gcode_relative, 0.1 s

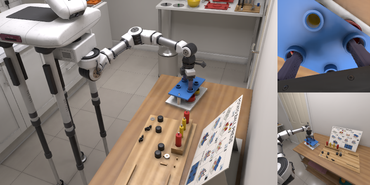R 737 226 90, 0 -1 -100, 52 -86 1, 88. Base. Camera 1005 -1051 967, -34 74 -58, 92 38 -6

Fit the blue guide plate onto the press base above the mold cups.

G91 G1 X0.1 Y-0.1 Z-2.5 A0.0 B0.0 C0.0 S77.5
